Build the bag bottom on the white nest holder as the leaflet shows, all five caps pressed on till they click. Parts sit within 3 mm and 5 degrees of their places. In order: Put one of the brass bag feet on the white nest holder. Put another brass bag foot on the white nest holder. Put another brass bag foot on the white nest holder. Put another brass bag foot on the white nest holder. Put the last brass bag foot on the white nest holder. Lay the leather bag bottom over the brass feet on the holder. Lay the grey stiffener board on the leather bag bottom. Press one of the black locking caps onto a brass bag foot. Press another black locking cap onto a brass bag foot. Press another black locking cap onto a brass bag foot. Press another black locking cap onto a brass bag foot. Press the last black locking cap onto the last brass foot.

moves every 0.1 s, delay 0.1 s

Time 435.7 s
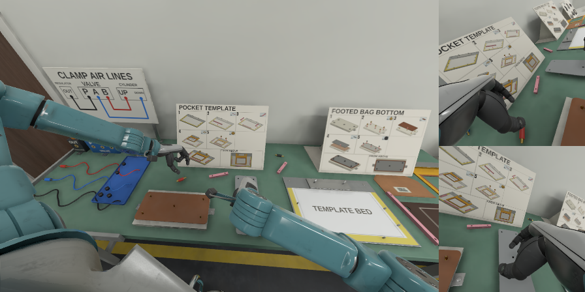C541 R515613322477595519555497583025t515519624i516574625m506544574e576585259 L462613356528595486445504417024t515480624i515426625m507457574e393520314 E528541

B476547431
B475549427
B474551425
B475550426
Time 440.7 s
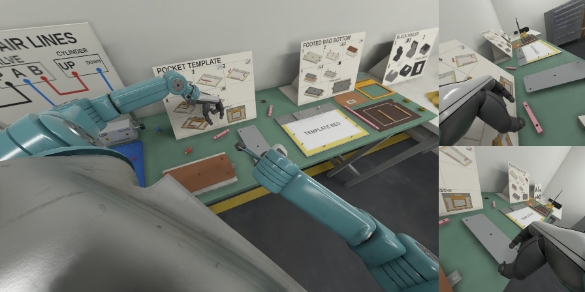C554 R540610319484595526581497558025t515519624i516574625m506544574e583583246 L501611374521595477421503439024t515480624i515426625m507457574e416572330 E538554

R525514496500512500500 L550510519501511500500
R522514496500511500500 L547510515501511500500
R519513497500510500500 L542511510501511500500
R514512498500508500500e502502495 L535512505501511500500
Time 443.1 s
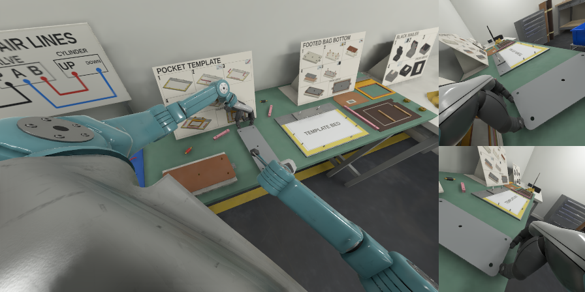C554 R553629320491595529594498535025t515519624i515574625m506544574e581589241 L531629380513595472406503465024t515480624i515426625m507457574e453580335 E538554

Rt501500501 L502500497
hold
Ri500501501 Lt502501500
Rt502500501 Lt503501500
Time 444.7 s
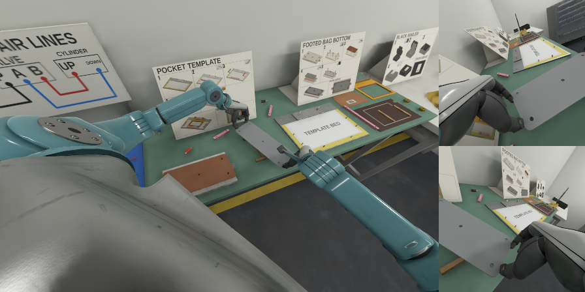C554 R569620327480595523572498569025t514519624i515574625m506544574e599578236 L525619372523595480428503431025t515481624i515426626m507457574e433583330 E538554

R516490514500484501500 L497491484499485500500i501500499
R515490514500484501500i501500501 L498491483499484499500
R513490515501484501500 L498492483500484499500
R512491515501485501500t505501500 L498493483500485500500i501500500
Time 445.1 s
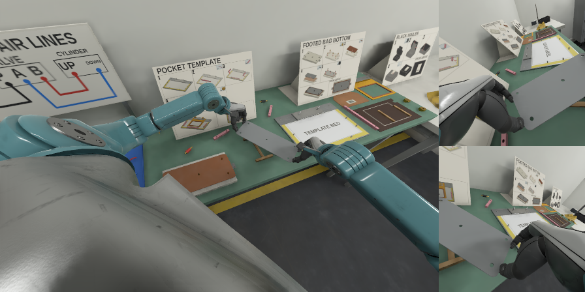C554 R575616331476595518557499582025t515519624i515574625m506544574e603573235 L523616367527595485443502418025t515481624i515426625m507457574e430584328 E538554

R510493515501485501500 L499493483499485500500
R506495513501488500500 L500495487499488499500
R501497507 L501497493
hold
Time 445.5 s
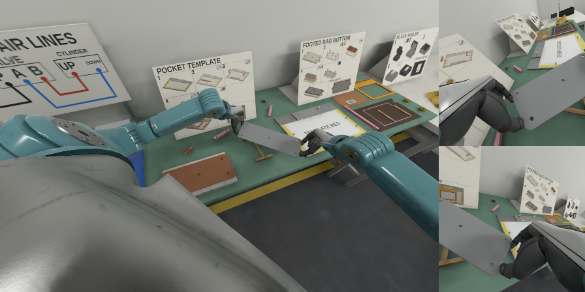C554 R579614336473595514541498591025t515519624i515574626m506544574e605568237 L522614362529595490460502408025t515481624i516426625m507457574e429588324 E538554

L502500498500500500500
hold
Ri500500499 Li500500501
hold
Rt505500501 B499499501
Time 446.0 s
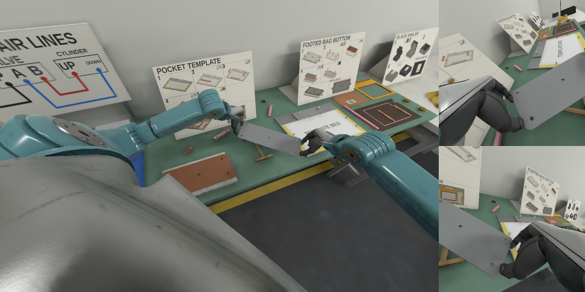C554 R580614336473595514541498591025t515519624i515574625m506544574e605568237 L522614362529595490460502408025t515481624i515425625m507457574e429588324 E538554

B498499503
B497499506
B495498508
Ri500500501 B493498510
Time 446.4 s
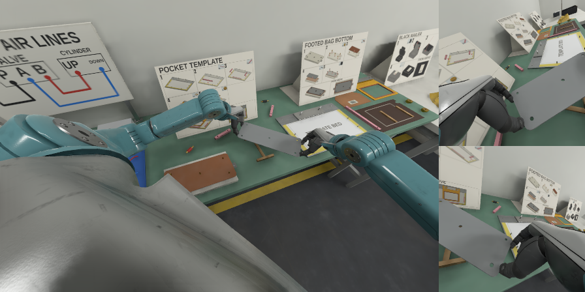C554 R580614336473595514541498591025t515519625i515574625m506544574e605568237 L522614362529595490460502408025t515481624i515426626m507457574e429588324 E538554

B492498511
Rt505500500 B492497512
Li500501499 B491497513
B491497514
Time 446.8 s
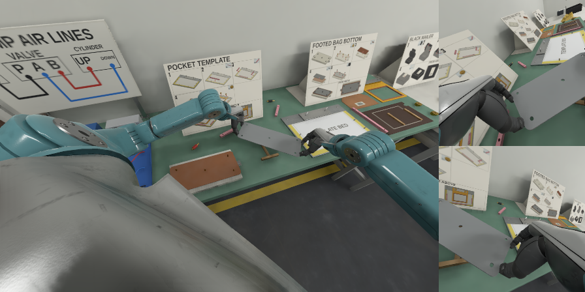C554 R579614336473595514541498591025t515519625i515574626m506544574e605568237 L522614362529595490460502408025t515481624i515426626m507457574e429588324 E538554

B491497514
Rt505500499 B491497514
Li501500500 B491497514
B491497513
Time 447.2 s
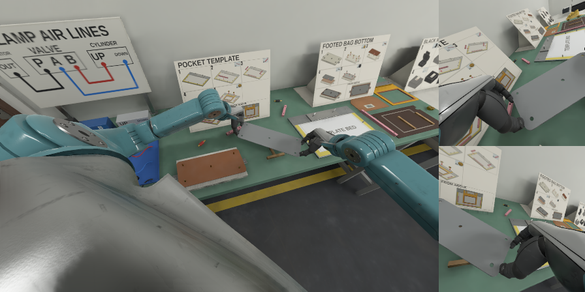C554 R579614336473595514541498591025t515519624i515574626m506544574e605568237 L522614362529595490460502408025t515481624i515426625m507457574e430588325 E538554

Ri501500499 B492497511
Li501500501 B494498509
B495498508
Rt503500500 B496499506
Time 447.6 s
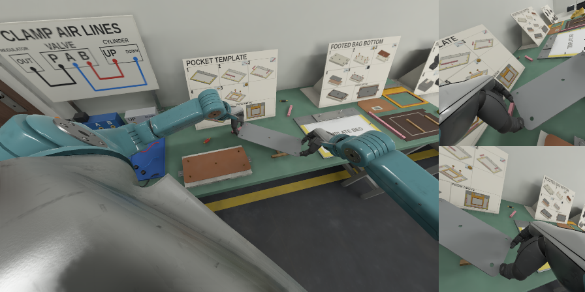C554 R579614336473595514541498591025t515519624i515574625m506544574e605568237 L522614362529595490460502408025t515481624i515426626m507457574e429588324 E538554

Rt501505500i500495500m500500499 B498499503
Rt501510499i501490499m500500497 B499500503
Rt501513498i501487498 B493498511
Rt502510499i501490499m500500497 Li500499500 B482494526
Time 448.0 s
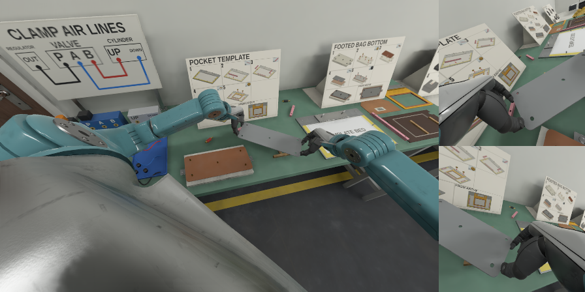C554 R579614336473595514541498591018t514524623i515570625m506544573e605568236 L521614362529595490460502408025t515481624i516426626m507457574e430588324 E538554

Rt501502500i500497500m500500497 Lt503499500 B471489542
Rt501497501i500502501m500500497 B463486555
Rt500495501i500504500m500500497 B459484562
R497500500500499501500t501495501i501504501m500500497 Li500500499 B458484564
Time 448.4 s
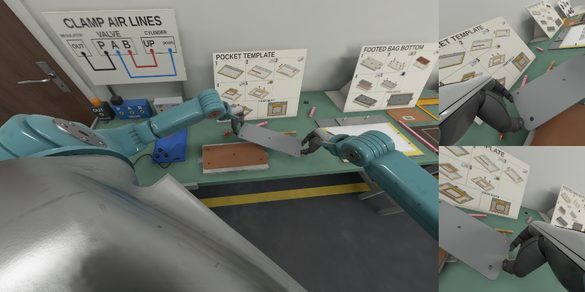C554 R579614336473595514541498591012t514528623i515567625m507544569e606568236 L522614362529595490460502409025t515481624i515426626m507457574e433588328 E538554

Rt501495501i500504501m500500499 B460484562
Rt501495501i500503501m500500501 B465487554
R498500501i500502500m500500503 Li500499500 B473490541
Rm500500503 B484494524
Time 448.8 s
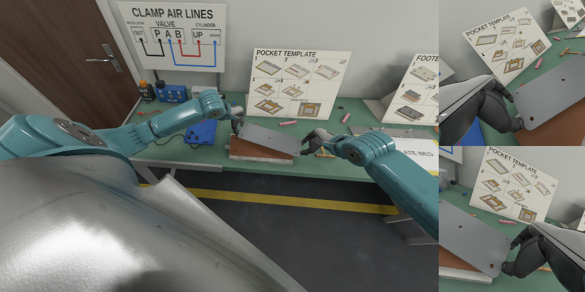C554 R579613336473595514541498591019t514524624i515571625m507543568e606568237 L522614362529595490460503409025t515481624i515426625m507457574e432588327 E538554

Rt502497500i501502500m500500503
hold
Rm500500502
Rt501498500
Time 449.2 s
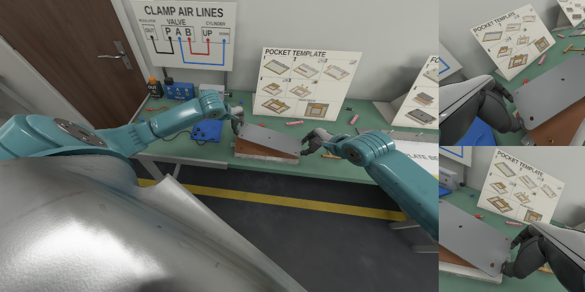C554 R579614336473595514541498591021t514522624i515573625m507543571e605568237 L522614361529595490460502408025t515481624i515426625m507457574e429588324 E538554

Li500500501
Rm500500501
hold
hold
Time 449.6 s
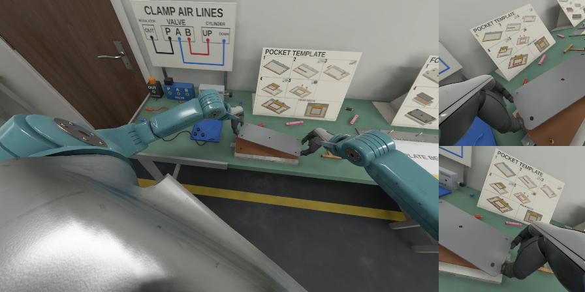C554 R579614336473595514541498591022t514522624i515573625m507543572e605568237 L522614362529595490460502408025t515481624i515425626m507457574e429588324 E538554

R499502506500494500500 L500501494500495499500
R501505513500489500500 L498504489500489500500
R501508517500486501500 L497507486500486500500
R501509517500485501500 L497509486500486500500
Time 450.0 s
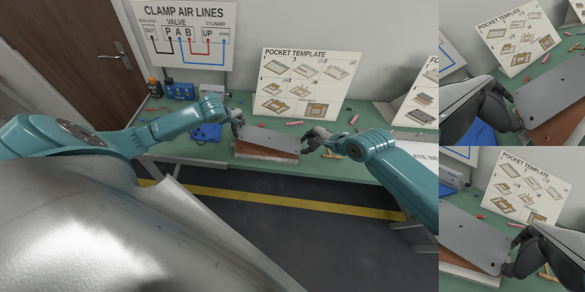C554 R581616340471595510529499596022t514521624i515573625m507543573e603566241 L520616358530595493472502404025t515481624i515426626m507457574e430591321 E538554

R500509516501486500500 L498509486500487500500
R499508514501488500500 L499508488500488500500
R498507509501492501500 L500507492
R497505504 L501505497500497500500i501500499
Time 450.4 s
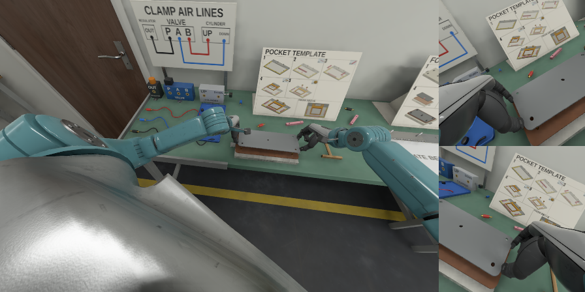C554 R581619346469595506513498599022t514521624i515573625m507543573e598566247 L519619354530595498487502401025t515481624i515426626m507457574e432596316 E538554

R497504501500499500500 L502504499
R497503500 L502503500
L502502500
hold
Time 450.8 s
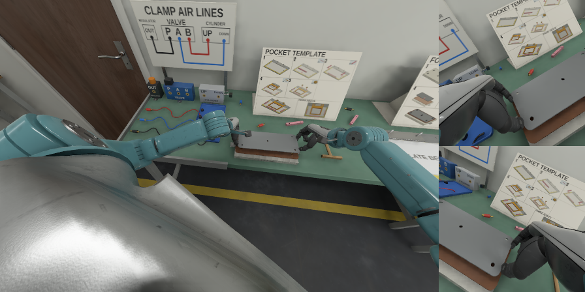C554 R582620346470595506513498599022t514521624i515573625m507543573e597566247 L519620354530595498488502401025t515481624i515426625m507457574e432596315 E538554

R497501500
hold
Li500500501
R496501500 L501500500
R496503499501500501500 L501501499501500500500
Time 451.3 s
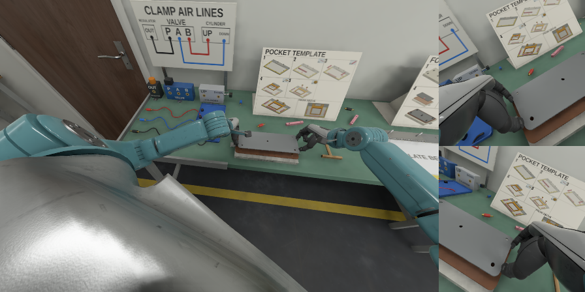C554 R582620346470595506513498599022t514521624i515573625m507543573e597567247 L519621354530595498488502401025t515481624i515426625m507457574e432596315 E538554

R496505498 L501502499
R496506498501500501500 L501503498501501500500
R496505499 L501504499501501500500
R496505499 L501504499
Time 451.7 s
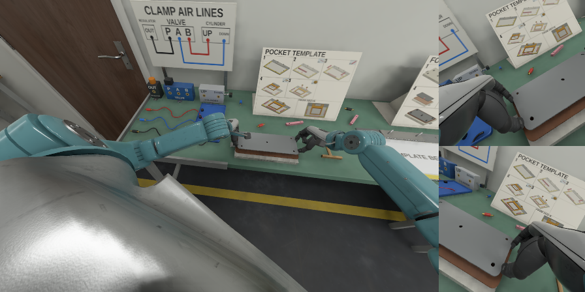C554 R581622345469595508514497599022t514521624i515573625m507543573e597568246 L519622353530596499487503401025t515481624i515426626m507457574e432596315 E538554

R498504499 L501503500
R501503499 L499501500i501500500
R503502499i500501500m500500501 L496500501t503503500i501496500
R505502499t500497500i500502500 L495499501
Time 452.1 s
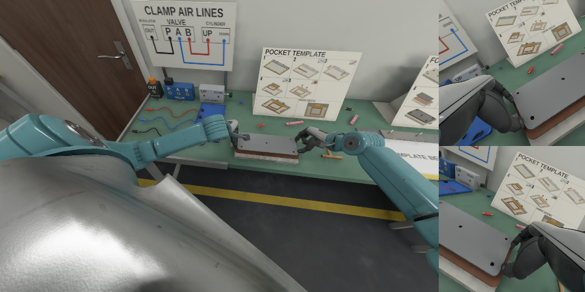C554 R582623345468595508513496599022t515521624i515573625m507543573e597568246 L518623353530595500487504401025t517481624i516425626m507457574e430596314 E538554

R505502499t500496500i500503500 L495499501t501504500i500497500
Rt500495500i500503500m500500501 Lt498502500i499500500
Lt497500500
Rt499496501
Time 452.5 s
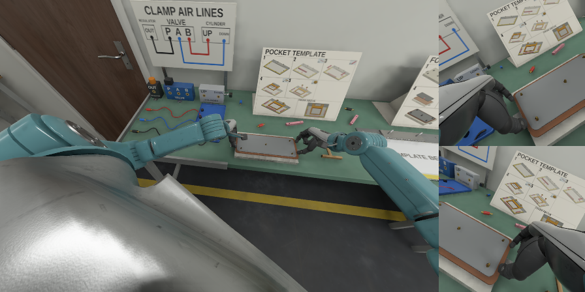C554 R583623345468595507513497599027t516518624i515576625m507543574e597568246 L517623354530595500487504401030t517484624i515422626m507457574e429596314 E538554

hold
hold
R500500500499500499500t499500500 L501501501499500499500i500502500
Rt500506499i500494499m500500499 L502502502t500495499i501506499
R498499501499500499500t501514498i501487498m500500497 L503502501499499499500t500498500i500503500
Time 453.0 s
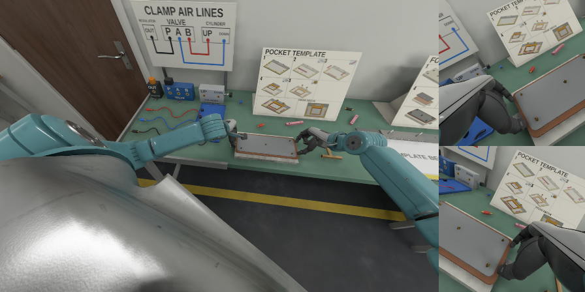C554 R583623345469595506513498599027t515517624i515576625m507543574e597568246 L517623354531595499487503401027t515483624i515425625m507457574e429596314 E538554

R496499501t502521496i502480496 L505500500t500495499i500505499
Rt500497501i500503501m500500501 L504500499t500500501i500499500
L502500499
Rt499488502 L500500498
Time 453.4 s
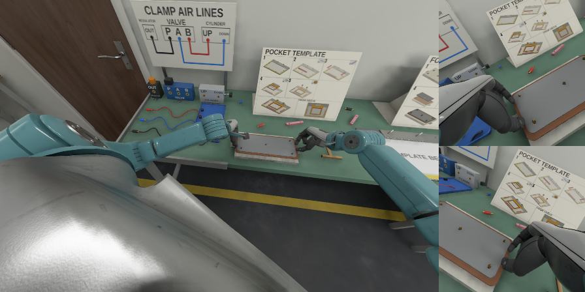C554 R582623345470595506513498599018t516524624i516570625m507543573e597568247 L518623354531595499488503401023t515480624i515427625m507457574e431596314 E538554

R501500500 Lt500501500
Rt500498500
Rt500498500i500502500 Lt500504499i500497500
R502500499t500496500i500503500 L499500500t500505500
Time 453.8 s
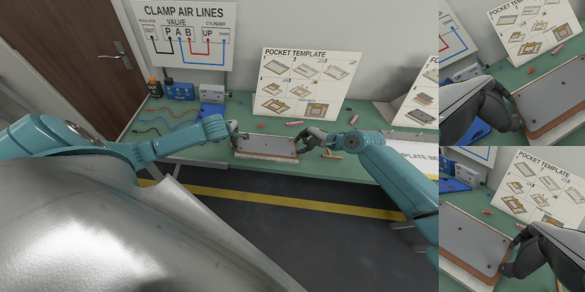C554 R582623345470595506513498599025t515519624i515574625m507543574e597568247 L518623353531595499488503401025t515481624i515426625m507457574e430596314 E538554

R503500499t500497500i500503500 L497500500t500505500i500497500
R503500499 L497500500t500502500
R503500500 L497500501
Lt500499500
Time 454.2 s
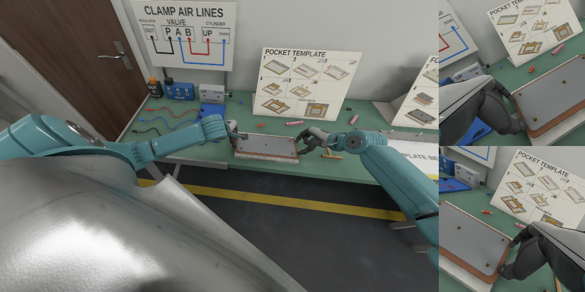C554 R584623345470595506513498599029t515517624i515577625m507543574e597568246 L517623354531595499488503401030t515485624i515423625m507457574e429596314 E538554

R501500500 L499500500
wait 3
R499500501t500503500i500498500 L500500501t500499500
R498500502t501509499i501492499m500500499 L501500501t500492499i500507499m500500499
R497500502t500503500i500498500m499500500 L503500501t500498500i500502500m499500501
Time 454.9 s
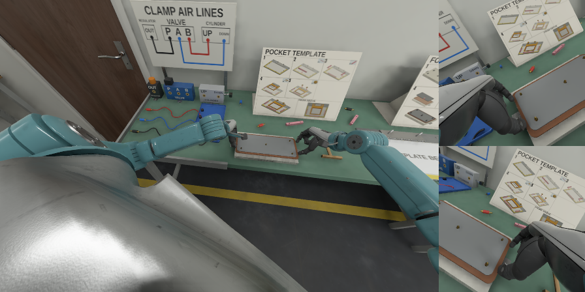C554 R584623345470595506513498599028t515517624i515577625m507543574e597568246 L517623354531595499488503401029t515484624i515423625m507457574e429596314 E538554

R496500501t500508499i500492499m500500499 L505500500t500494500i500505500m499500500
R496500499t499497500i499502500m500500501 L504500499t501487498i501512498m500500498
Lt500497500i500503500m501500500
R500500499 L500500499t500505501i500496501m500500501
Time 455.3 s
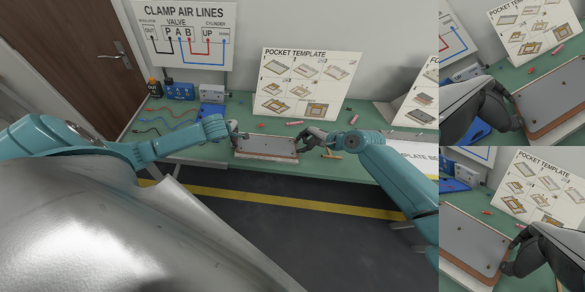C554 R582623345470595506513498599018t515524624i515570625m506543573e597568247 L518623354531595499488503401018t515476624i516430625m506457573e431597314 E538554

Rt500496500i500504500
R502500499t500496500i500504500 L498500500t500508500i500493500
R503500499 L497500500t500507500
R504500500 L497500500t500506500
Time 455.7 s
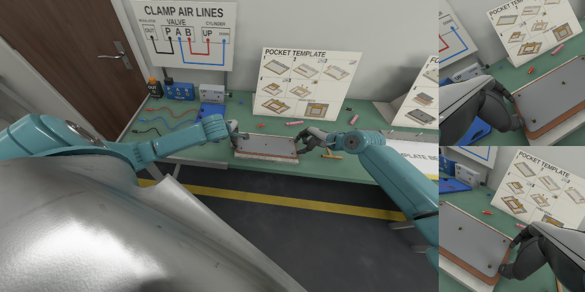C554 R583623345470595506513498599028t515517624i515577625m506543574e597568246 L518623353531595499488503401026t515481624i516425625m506457574e430596314 E538554

R504500500 L497500500t500502500
hold
Lt500499500
hold
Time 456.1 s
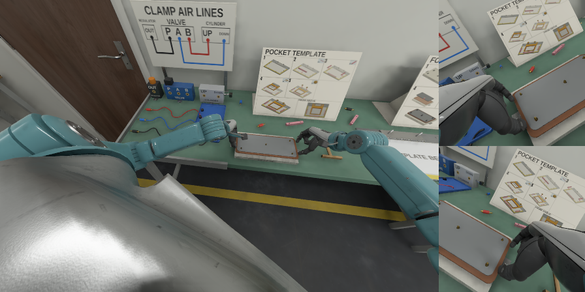C554 R584623345470595506513498599029t515516624i515577625m506543574e597568246 L517623353531595499488503401029t515484624i516423625m506457574e429596313 E538554

hold
Rt500501500 L500500501t500499500
R499500501t501508500i501494500m500500499 L501500502t500492499i500506500m500500499
R497500502t500503500i500499500m500501500 L503500501t500498500i500501501m500500501
R495500501t501505500i501495500 L505500500t500494500i500505500m501500500
R496500500t500498500i500500501 L504500499t500501500i500499500m500500501
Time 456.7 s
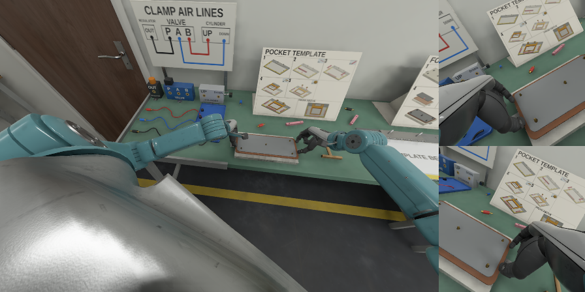C554 R583623345470595506513498599023t515521624i515575625m506544574e597568247 L518623354531595499488503401024t515480624i516426625m506457574e430596314 E538554

R498500499 L501500498
Ri499501500
Rt500497500i499503499 Lt500504500i500497500
R502501499t500497501i500503500 L499500500t500505500
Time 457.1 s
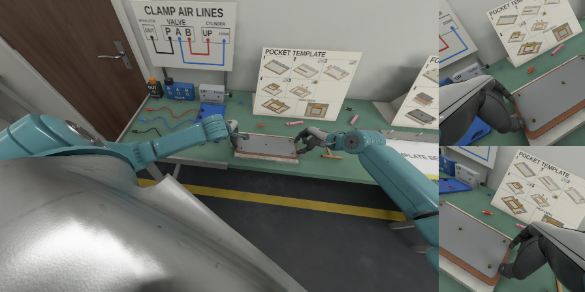C554 R582623345470595506513498599026t515519624i515575625m506544574e597568247 L518623353531595499488503401025t515481624i516425625m506457575e431597313 E538554

R504501499t500497500 L497500501t500505500
R504500500i500501500 L496500501
R503500500 L497500500t500500501
Lt500499500
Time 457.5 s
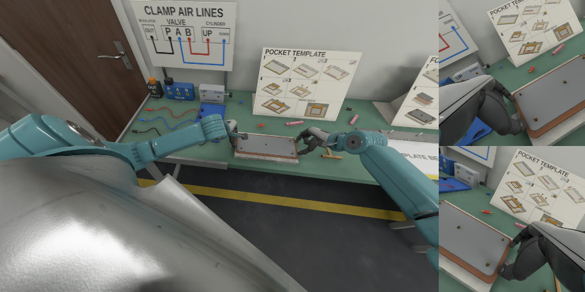C554 R583623345470595506513498599030t515516624i515577625m506544574e597568246 L517623354531595499488503401030t515485624i516423625m506457575e430596313 E538554

hold
Lt500499500
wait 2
Rt500501500i500499500m500499500 L500500501t500499500i500501500
R499500501t501508499i501493499m500499499 L501500502t500492499i500507499m500500498
R497500502t500502500i500498500m500499500 L503500501t500498500i500502500m500500499
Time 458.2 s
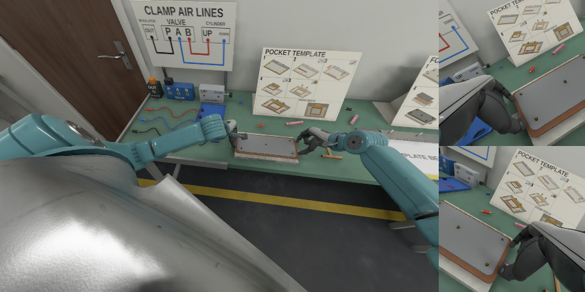C554 R584623345470595506513498599029t515516624i515577625m506544574e597568246 L517623354531595499488503401028t515483624i516424625m506457575e429596313 E538554

R495499502t500506500i500495500 L505500499t500494499i500505499
R496499500t501513498i501488498m500500497 Lt500501500i500498500m500500501e503499503
R498500499t500502500i500498500m500501500 L501500499
Rt500495501i500505501 L500500499i499498501
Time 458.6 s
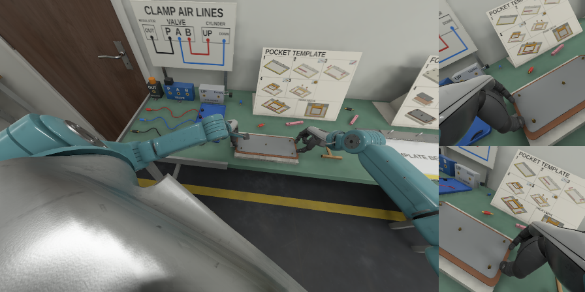C554 R582623345470595506513498599012t516528623i516566624m506543572e597568247 L518623354531595499488503401023t515479624i516426625m506457574e430596314 E538554

R501500499 Lt500504501i499496501
R502500499t500492501i500507501 L499500500t500504500
R503500499 L497500500t500504500i500498500
R504500500t500497500 L496500500
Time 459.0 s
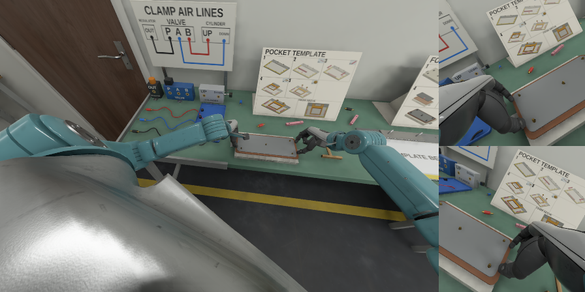C554 R582623345470595506513498599027t515518625i516576626m506544574e597568246 L518623353531595499488503401028t515483624i515423626m506457574e430596314 E538554

R503500500e502496501 L497500501t500501500
R502500500 L498500501
hold
hold
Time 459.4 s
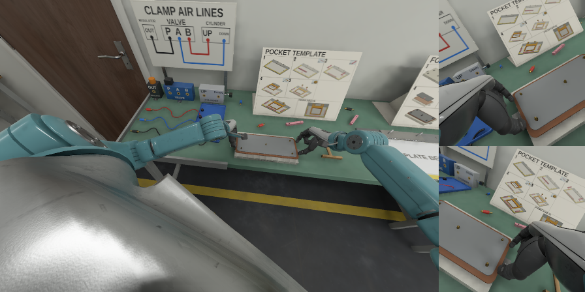C554 R584623345470595506513498599029t515516625i516577626m506544574e598567246 L517623354531595499488503401030t515484624i515423625m506457574e429596314 E538554

hold
R501498500 L499498500
R503496499 L497496500
R504491499 L495491501
R505487499 L495487501
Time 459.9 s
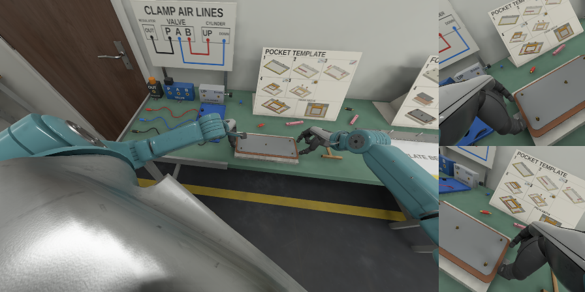C554 R585621344470595506513498599029t515516625i516577626m506544574e599566246 L516621354531595499488503401030t515484624i515423625m506457574e428595314 E538554

R505483500 L495483500
R504482500 L496482500
R502487500 L498488500
hold
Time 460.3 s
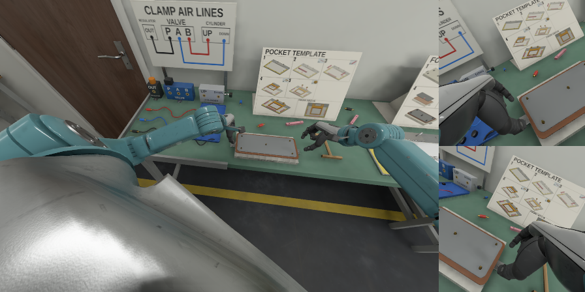C554 R586615344470595506513498599029t515516625i516577626m506544574e601563245 L514615354531595499488503401030t515484624i515423625m506457574e427593316 E538554

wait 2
Li500498500
Lt500506501i500492501
Lt500516502i500482501
Lt500523500i500479500
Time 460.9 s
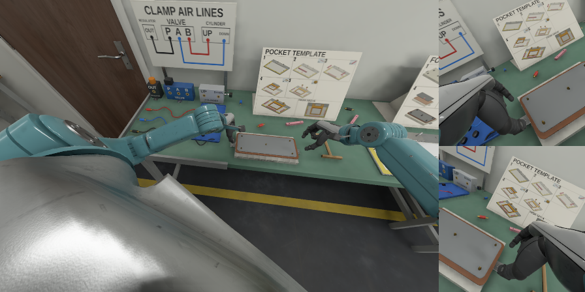C554 R586614344470595506513498599029t515516625i516577626m506544574e601563245 L514615354531595499488503401032t515485624i515420626m506457574e427593316 E538554

Lt500521497i500481497
hold
hold
hold
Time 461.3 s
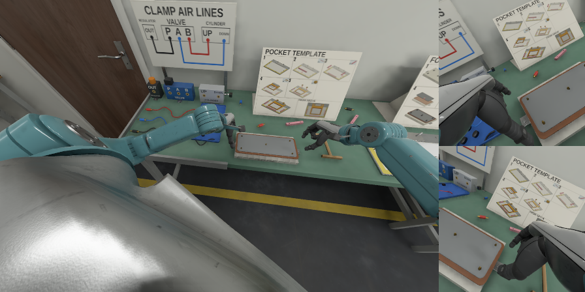C554 R586615344470595506513498599029t515516625i516577626m506544574e601563245 L514615354531595499488503401068t515510623i515397625m506457574e427593316 E538554

hold
hold
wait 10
R501499499500500499500 L499499501500501501500t500499501i500502501
R505494493499502496500 L496496502502506503500t500488502i500507501
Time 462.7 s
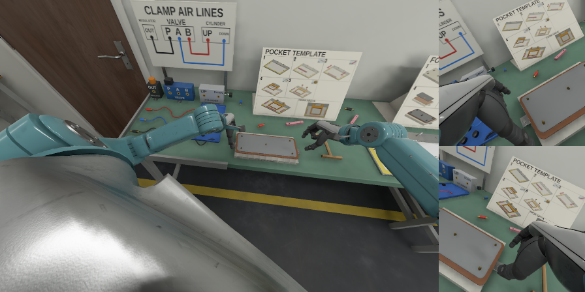C554 R586615344470595506513498599029t515516625i516577626m506544574e601563245 L514615354531595499487503401070t515512623i515397624m506457574e427593317 E538554

R511488486499504494500 L492493504505511506500t500484501i500512501
R517482478499506492500 L488493506506514507500t500486498i500512497
R523479472498507491500 L485495507506515507500t500490493i500510492
R527478467498507491500 L483497508506515507500t501490487i501511485
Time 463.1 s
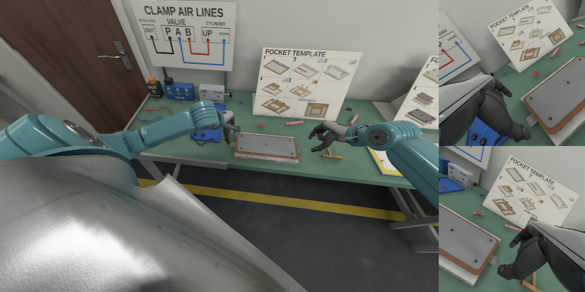C554 R592609337480598506520498598029t515516625i516577626m506544574e609559237 L510612356523597501471507405047t515496623i515411624m506457574e421587320 E538554

R528478465498506492500e522483468 L481499508506514508500t501490485i501511485
R529480463498506491500 L481501509506514508500t501490488i501510490
R531482463498507491500 L480502509506515507500t501488494i501510496
R531485462497507491500 L479503509506515507500t501490498i501506499
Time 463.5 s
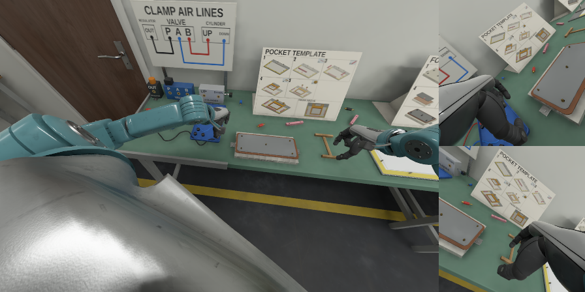C554 R605600322494600506529496596029t515516625i516577626m506544574e617553223 L502612360512599506451511414027t516483607i516425608m506457574e410576322 E538554

R531487462497506491500 L480504509506514508500t501496500i501505500e479468504
R531490463498506491500 L480505510506514508500i500504500
R531493464498507491500 L480505510506514508500t500501500
R527497467497507491500 L480507508506514507500t500499499i500502500
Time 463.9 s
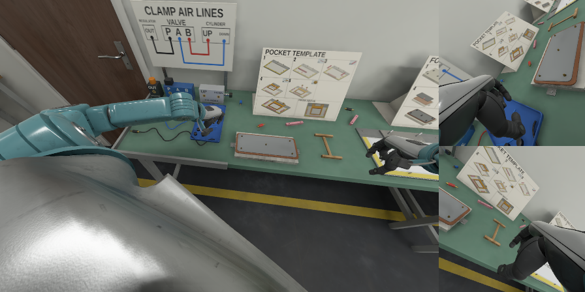C554 R619595306508600503538494593029t515516625i516577626m506544574e621550209 L493614364503599513432512428017t517477607i517432608m506457574e402563324 E538554

R523499471497506491500 L480508508506514507500t500496499
R518501477498506492500 L481509508506515508500t500498499i501503499m500500499
R514501483499506493500 L483509508506515508500t500499500i500501500m500499500
R508501491499503495500 L486511506506514508500t500499500i500502499m500499500
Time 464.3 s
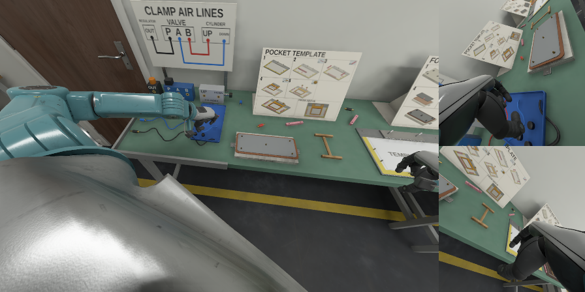C554 R629595295520598499545492589029t515516625i516577626m506544574e622549201 L484618368496597523417509445014t517474606i518434607m506457574e398552324 E538554

R503501497499501498500 L489511504505513507500t500495499i500505498m500500498
L494508502503508504500t500499500i500499500m500500501
L498503501501503501500m500500501
hold
